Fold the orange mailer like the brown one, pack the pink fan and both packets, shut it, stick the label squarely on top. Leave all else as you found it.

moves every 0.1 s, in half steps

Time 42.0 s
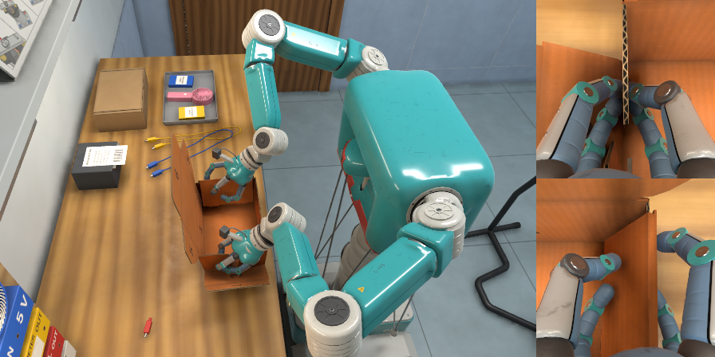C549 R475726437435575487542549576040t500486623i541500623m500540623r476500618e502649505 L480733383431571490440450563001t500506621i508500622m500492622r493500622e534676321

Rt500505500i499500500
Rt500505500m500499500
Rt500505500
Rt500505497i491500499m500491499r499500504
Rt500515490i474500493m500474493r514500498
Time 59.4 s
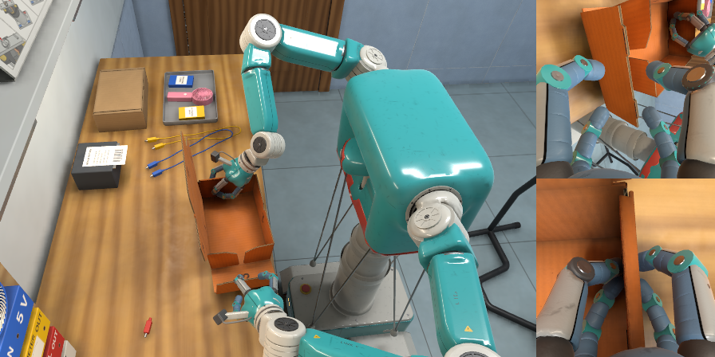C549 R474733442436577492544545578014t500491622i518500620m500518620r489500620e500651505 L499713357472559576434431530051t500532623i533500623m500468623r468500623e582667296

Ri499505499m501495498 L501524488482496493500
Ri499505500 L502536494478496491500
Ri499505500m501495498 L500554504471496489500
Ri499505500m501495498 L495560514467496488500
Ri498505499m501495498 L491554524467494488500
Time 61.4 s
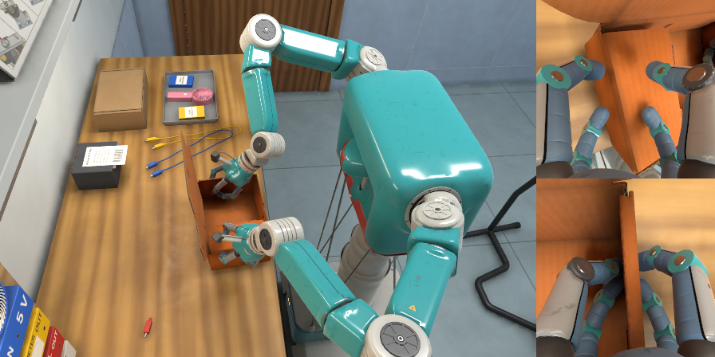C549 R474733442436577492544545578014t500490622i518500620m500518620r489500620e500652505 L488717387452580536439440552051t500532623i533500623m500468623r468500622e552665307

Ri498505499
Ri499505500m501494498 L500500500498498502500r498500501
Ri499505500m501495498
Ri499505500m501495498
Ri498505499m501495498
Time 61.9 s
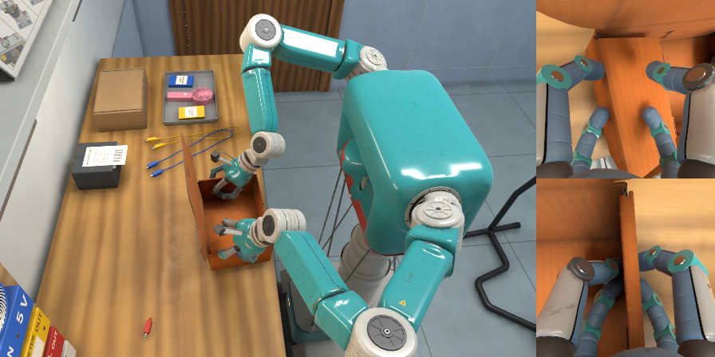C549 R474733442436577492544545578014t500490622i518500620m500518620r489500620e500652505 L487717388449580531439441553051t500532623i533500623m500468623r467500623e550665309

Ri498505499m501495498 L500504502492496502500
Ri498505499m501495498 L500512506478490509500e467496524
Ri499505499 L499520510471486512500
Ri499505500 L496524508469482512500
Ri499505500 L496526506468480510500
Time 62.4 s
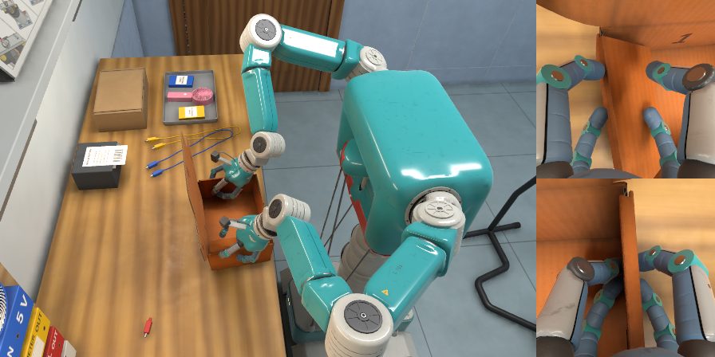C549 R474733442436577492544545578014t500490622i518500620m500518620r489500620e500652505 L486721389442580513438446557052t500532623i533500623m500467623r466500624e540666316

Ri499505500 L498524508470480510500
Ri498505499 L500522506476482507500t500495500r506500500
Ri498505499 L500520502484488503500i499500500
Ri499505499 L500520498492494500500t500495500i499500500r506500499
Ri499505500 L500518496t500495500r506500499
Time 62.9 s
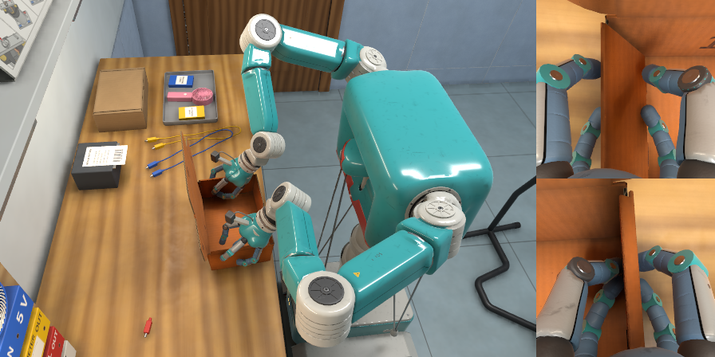C549 R474733442436577492544545578014t500490622i518500620m500518620r489500620e500652505 L486728389437576487432454558048t500528623i534500623m500467623r471500623e530669326

Ri499505500 L502514494t500495500r506500500
Ri499505500 L504510492t500495500
Ri498505499m501494497 L504508492t500495500r505500500
Ri499505499 L502508492t500495500r506500500
Ri499505499 L502506492t500495500r501500500
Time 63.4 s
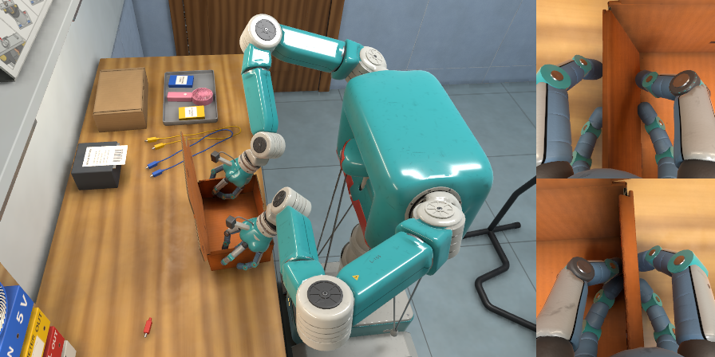C549 R474733442436577492544545578014t500490622i518500620m500518620r489500620e500652505 L486730388437576487433454558040t500521623i533500623m500467623r475500623e531671325

Ri499505500 L502504492t500495500
Ri499505500 L502502492t500495500
Ri499505500 L502502492t500498500r501500500
Ri499505499 Lt500491495i486500496m500514496r515500494
Ri499505499 Lt500483489i473500489m500527489r527500486
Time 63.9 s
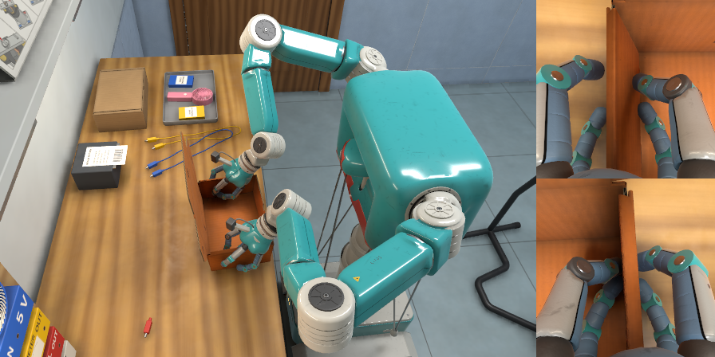C549 R474733442436577492544545578014t500490622i518500620m500517620r489500620e500652505 L486731387437576487433454558036t500516624i533500623m500467623r476500623e531672325

Ri499505500 Lt500477484i466500482m500534482r535500478
Ri499505500 Lt500481487i474500487m500526486r528500482
Ri499505500r499500500 Lt500485490i478500489m500522488r519500488
Ri499505500 L504494502500502500500t500488492m500521488r512500492
Ri499505500 Lr512500493
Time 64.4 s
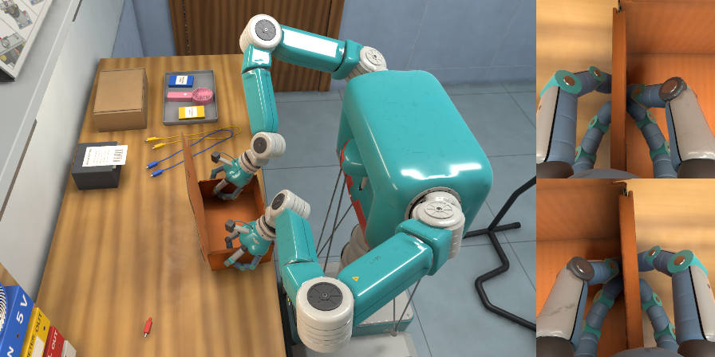C549 R474733442436577492544545578014t500490622i517500620m500517620r489500620e500652505 L486732386438577485431455557012t500507618i518500619m500481619r492500617e531672325

Ri499505500r501500500 Lm501520489
Ri499505500 Lt500491494i484500491m501517491r509500495
Ri499505499 L504502502t500495497i490500495m501511495r503500499
Ri499505499 L506508500t500497498i494500497m501508496r499500501
R502506502498494500500i499505500 L506512500t500499499i496501498m501505498r496500503
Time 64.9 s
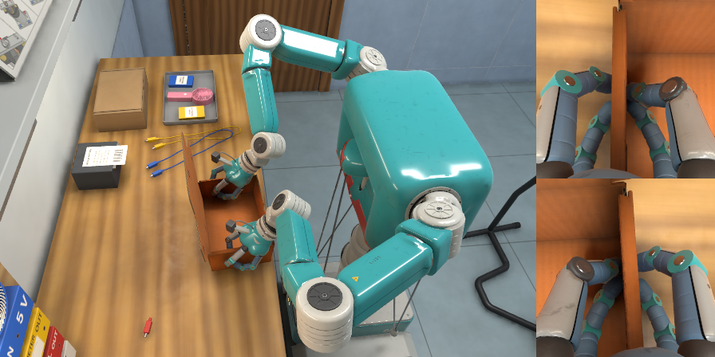C549 R474733442436577491543545578014t500490622i517500620m500517620r489500620e500652505 L486732386437576485431455557013t500508619i518500619m500482619r491500618e531672325

R504512502498486500500i499505500 L506518500t501500500i498501499m502502499r494501503
R504512504498488498500i499505500m500496499 L504520500i500501500m502500500r494501503
Ri498505499 L504522500i501500501m500499501r501500499
R502512504t500505497i498500499m500498500 L504520498t500500499i501500501m500498501r502500498
R502510504 Lt500501500i501500500r502500498
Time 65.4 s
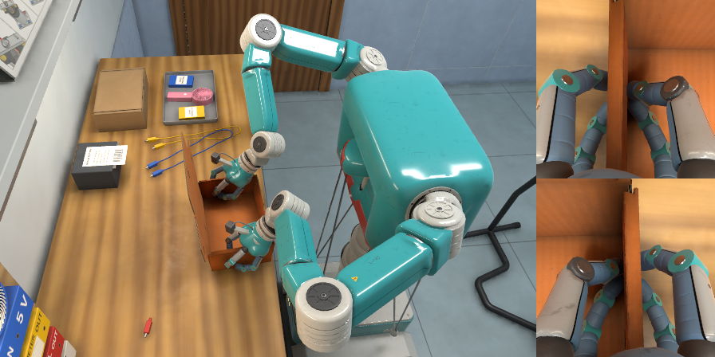C549 R474733441437577490541544580013t500491622i519500621m500518620r489500620e500652506 L487733387439578485430456557017t500509619i521500620m500479620r488500619e530673326

R502502504 L502504496
R500494504t500504498 L500494496t500497500i498500500m500502500r502500500e507490490
R496494502494496502500 L490492493500508506500r502500500
R492494498494502502500m500497499 L477492487500512506500
R490494495496504500500 L469496482502512504500i497500500m500504499r502500500
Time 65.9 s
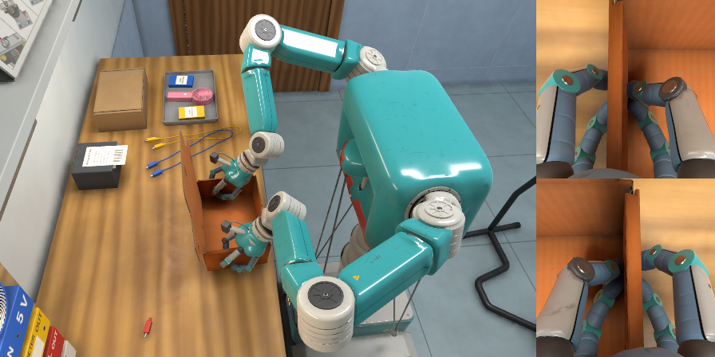C549 R473733441437577491543544579013t500491622i519500621m500518621r489500620e500652505 L484732386438577486432456559017t500509620i521500621m500478621r489500619e531671325

R488496495496504500500 L469498482504512502500t500497499i497500499m500505499
R490498499498500492500 L479500489504510494500r502500500
R496502500499496482500 L492502492505506486500t500496499i497500499
R496500502499494476500 L496500494505504480500
R496500502499494474500t500503499i498501499 L498500494507504476500t500497499m500503499
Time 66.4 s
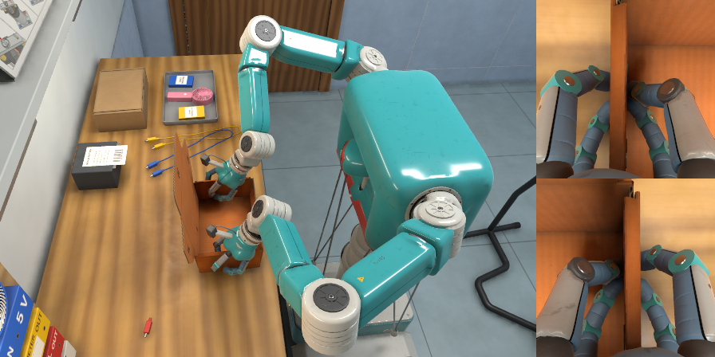C549 R471733440447585495551537578013t500491622i518500620m500518621r489500620e500652505 L480733384447585491430463561014t500508621i520500620m500480621r490500620e532670323

R498496502497496482500t500501500i499500500m500499500 L498496498505504484500t500499500i499500500m500501500
R500492502t500499500i501500500m500501500r499500500e502490508 L500492498t500501500i502500500m500498500r499500500
R502492502t500498500i503500501m500502500r498500500e502492504 L500492498502500498500t500503499i503500500m500497500r498500500
R502490500t500497499i504500500m500504500r497500500 L500490498t500504499i505500500m500496500r496500500
R502484500t500496499i505500500m500505500r495500500 L502484500t500504499i505500500m500495500r495500500
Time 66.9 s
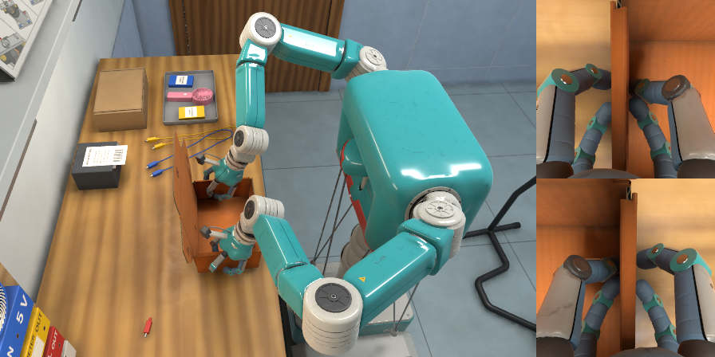C549 R471732440452587493552535578020t500487622i521500621m500521621r487500620e500651507 L479732384452588493429466561021t500512621i523500621m500477621r487500620e533668323

R502474502500500498500t500482500i513500501m500513501r485500502 L504476500t500517502i512500502m500488502r485500502
R510460501501500490500t500480500i511500502m500511502r481500503 L510460501501502490500t500520502i510500502m500491502r482500502
R518448503503500480500t500481500i507500502m500507502r481500503 L518448503503500478500t500517502i506500502m500495502r482500502
R526444505503500474500t500494500i501500501m500501501r486500501 L526444503503500474500t500506501i500500501m500501501r487500501
R530444506503500472500t500501501i498500501r492500500 L532446502505500474500t500499500i497500500r492500500
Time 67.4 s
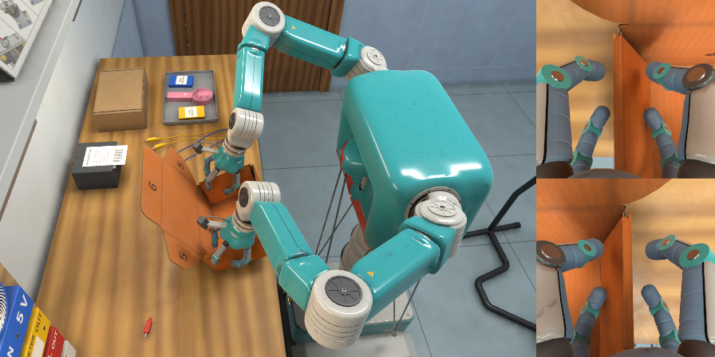C549 R475722441464593495556526579051t500466622i531500623m500531623r464500623e502646510 L483722384464593495425475561050t500532623i532500623m500469623r466500623e535662323

R536448506505500474500t500504501 L536448502505500474500i498500500r497500500
R536454506505500476500r501500500 L538454504503500474500r500500501
R526472505503498482500r507500500 L526470505501500484500r505500500
Rr509500500 L510488501502500494500r507500500
R502498500r508500500 Lr507500500
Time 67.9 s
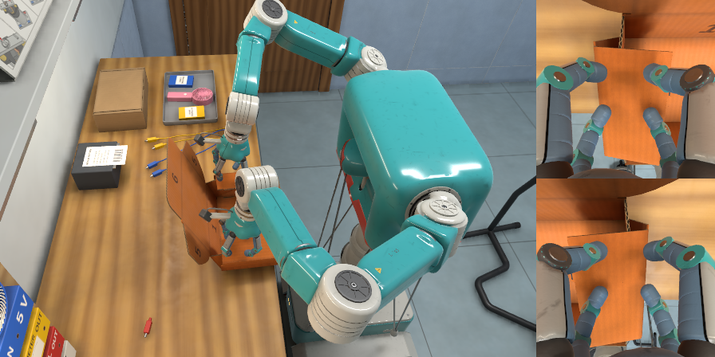C549 R482713442482598497559513580046t500470623i529500623m500530623r467500623e503644513 L491713385481598498422486561045t500529623i530500623m500471623r467500623e536657323

Rr506500500 Lr506500500
Rr505500500
hold
R502496500
hold
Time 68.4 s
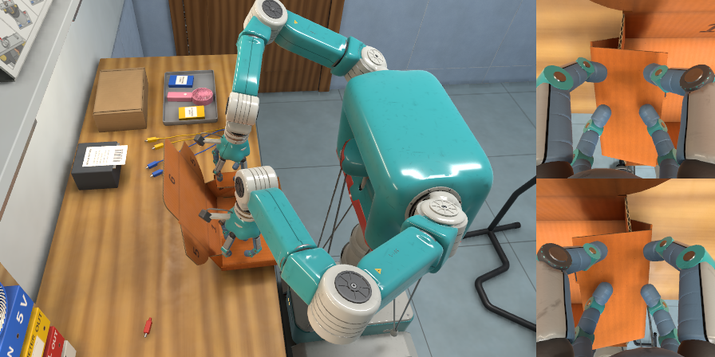C549 R482713442482598497559513580046t500470623i529500623m500530623r473500623e503643513 L491713385481598498422486560045t500529623i530500623m500471623r472500623e536657323

Rr498500500
Rr497500500 Lr499500501
hold
Rr497500501 Lr498500501
R516500505500502498500r497500501 L516500497500500498500e506494496
R545504518502502492500r496500501 L548504492500500492500r497500500e517492485
R568508529501500486500 L573506488501500486500e525496477
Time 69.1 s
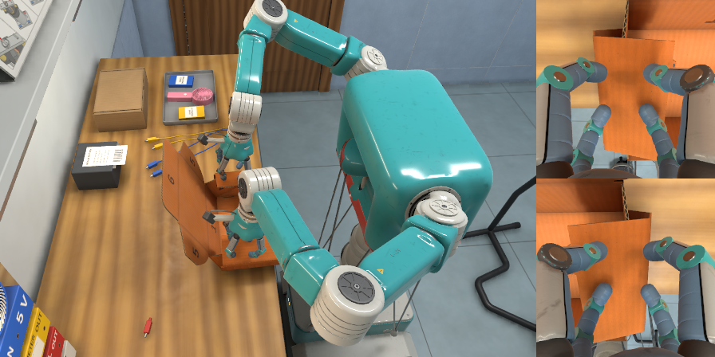C549 R485714443483599497560512579046t500470623i529500623m500530623r472500623e504643514 L493713384483598498421488560045t500529623i530500623m500471623r473500623e538656321

R576510530501498484500 L581506488503500484500e529498474
R561514523501500486500r495500501 L566506491501500486500r496500501
R531524512 L534508494
R510532503r492500502 L508510498
R504542504504498498500r491500503 L500512500
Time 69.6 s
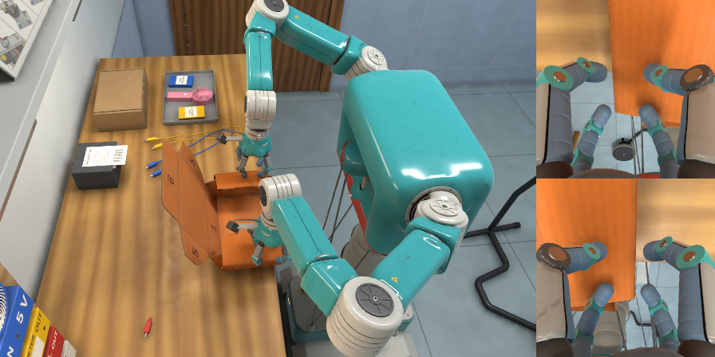C549 R498716448492600496561508579047t500470623i529500623m500530623r474500620e504643519 L508715382493600499420495560045t500529623i530500623m500471623r473500622e543656317

R504548506r490500504e491516484 L498514500r494500502
Rt500502500i496500499m500496499r498500503 L498522500
R505538512t500508498i487500495m500488496r507500500 L498530500t500501501r492500503
R503520512t500515495i478500491m500479492r517500496 L498542498
R502504508t500521493i475500488m500476489r521500492 L498548496t500499500i496500499m500504498r498500502
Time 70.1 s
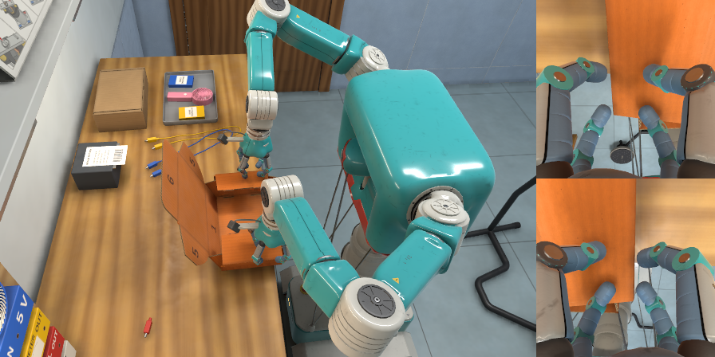C549 R499717449492600495561509579034t500472621i518500619m500520619r480500619e504643520 L508716383491600501421492560045t500529622i530500623m500471623r473500620e543657316

R500488502t500498502i511500504m500510504r490500504 L500548492t500494499i489500497m500512496r507500500
R492498492496500502500t500487505 L496500496500500498500t500488497i482500494m500518493r515500498
Rt500486505 Lt500488497i483500493m500517493r514500497
Rt500492503 Lt500490497i488500495m500510495r512500496
Rt500494502r490500503 Lt500496499i495500498m500504499r506500498
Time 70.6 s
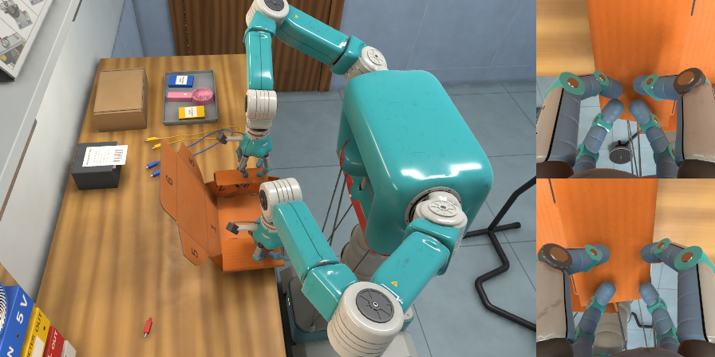C549 R498716448492599494560510579042t500472622i528500623m500528623r477500620e505643520 L508717383491600503421491561015t500517618i512500616m500489616r487500617e543657316

Rt500495502r489500504 Li499500500
Rt500495502r489500504 Lt500514505i519500507m500480507r481500507
Rr489500504
Rr488500504 Lt500514505
Rt500499500r488500504 Lt500510503m500493502r489500503
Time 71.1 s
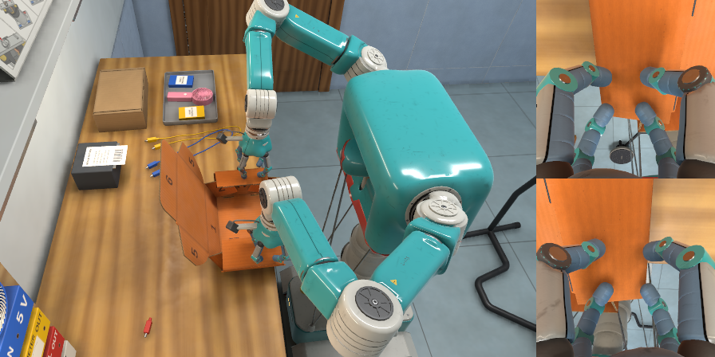C549 R498716448492599494560510579048t500467624i529500623m500530623r474500622e505642520 L508716383491600502421492561041t500527622i527500622m500473622r477500621e543657316

Rr487500504 Lt500507502i503500501r491500503
Rt500502499r487500504 Lr491500503
Rt500503499r486500504 Lt500504501r491500503
Rr486500504 Lt500502500r491500502
Rr485500504 Lt500499500r491500502
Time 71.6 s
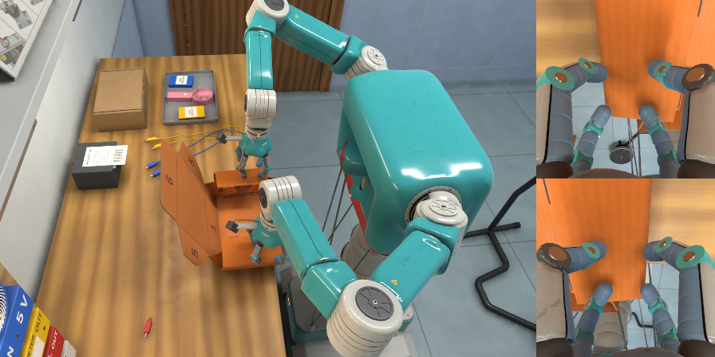C549 R498716448492599494561510579046t500470623i529500623m500530623r473500622e505642520 L507716383491600502421491560050t500534624i530500623m500471623r473500622e543657316

Lt500496499r491500502
Rr485500503 Lt500496499r491500502
R502508502504500500500r485500503 Lt500497499
Rr485500503 Lr491500503
hold
